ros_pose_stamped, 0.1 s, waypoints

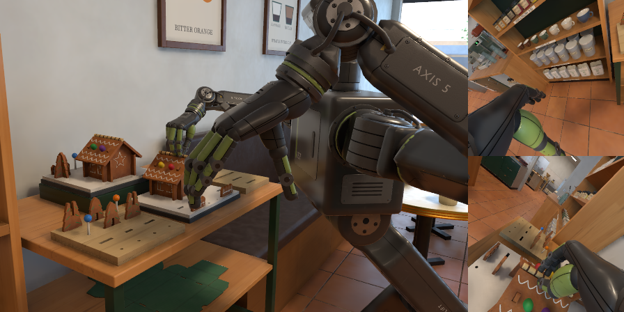R 379 -395 960, 16 21 -96, 62 74 27, 6, tips 15 34 124, 23 55 126, 6 56 126, -10 41 59, -22 41 53. L 305 399 1085, 0 0 -100, -100 0 0, 96, tips 15 12 123, 21 -106 124, 4 -106 125, -13 -107 122, -28 -104 102. Base. Camera 382 860 1236, -14 -97 -22, -99 13 2
right_pose: {position: {x: 0.3789, y: -0.3947, z: 0.9596}, orientation: {x: 0.336, y: 0.932, z: 0.129, w: 0.039}}
right_gripper: {position: 0.0062}
right_thumb: {thumb_x: 0.0146, thumb_y: 0.0343, thumb_z: 0.1245}
right_index: {index_x: 0.0234, index_y: 0.0552, index_z: 0.1259}
right_middle: {middle_x: 0.0059, middle_y: 0.0558, middle_z: 0.1258}
right_ring: {ring_x: -0.0099, ring_y: 0.0413, ring_z: 0.0592}
right_little: {little_x: -0.0216, little_y: 0.0411, little_z: 0.0534}
left_pose: {position: {x: 0.3046, y: 0.3989, z: 1.0854}, orientation: {x: 0.707, y: -0.707, z: 0.000, w: 0.000}}
left_gripper: {position: 0.0960}
left_thumb: {thumb_x: 0.0151, thumb_y: 0.0120, thumb_z: 0.1231}
left_index: {index_x: 0.0211, index_y: -0.1057, index_z: 0.1242}
left_middle: {middle_x: 0.0040, middle_y: -0.1062, middle_z: 0.1253}
left_ring: {ring_x: -0.0125, ring_y: -0.1069, ring_z: 0.1215}
left_little: {little_x: -0.0281, little_y: -0.1044, little_z: 0.1022}
base: {forward: 0.0000, left: 0.0000, turn_left: 0.000}

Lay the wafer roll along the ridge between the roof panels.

right_pose: {position: {x: 0.3796, y: -0.3952, z: 0.9619}, orientation: {x: 0.338, y: 0.931, z: 0.129, w: 0.040}}
right_gripper: {position: 0.0000}
right_thumb: {thumb_x: 0.0160, thumb_y: 0.0421, thumb_z: 0.1226}
right_index: {index_x: 0.0228, index_y: 0.0521, index_z: 0.1246}
right_middle: {middle_x: 0.0061, middle_y: 0.0524, middle_z: 0.1244}
right_ring: {ring_x: -0.0095, ring_y: 0.0400, ring_z: 0.0608}
right_little: {little_x: -0.0206, little_y: 0.0398, little_z: 0.0545}
left_pose: {position: {x: 0.3049, y: 0.3990, z: 1.0853}, orientation: {x: 0.707, y: -0.707, z: 0.000, w: 0.000}}
base: {forward: 0.0002, left: -0.0001, turn_left: 0.000}
